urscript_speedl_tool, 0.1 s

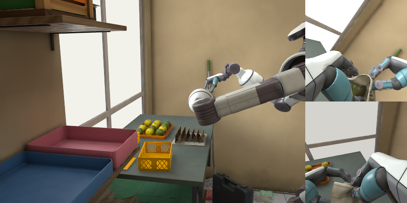R 398 345 2047, -40 82 -41, -72 0 69, 0, tips 21 47 154, 34 61 155, 9 63 155. L 372 374 2014, 66 34 67, 71 0 -71, 45, tips 21 -24 153, 33 -89 154, 9 -90 154. Base. Camera 574, 0 19 98, 100 2 0

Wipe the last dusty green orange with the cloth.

speedl(in_tool([0.002, -0.020, 0.001, 0.00, 0.00, 0.00]), a=5) # right
rq_move(255) # right
set_thumb([0.000, 0.000, 0.000]) # right
set_index([0.000, 0.000, 0.000]) # right
set_middle([0.000, 0.000, 0.000]) # right
speedl(in_tool([0.000, 0.000, 0.000, 0.00, 0.00, 0.00]), a=5) # left
rq_move(190) # left
set_thumb([0.000, 0.000, 0.000]) # left
set_index([0.000, 0.000, 0.000]) # left
set_middle([0.000, 0.000, 0.000]) # left
set_base([0.000, 0.000, 0.00])
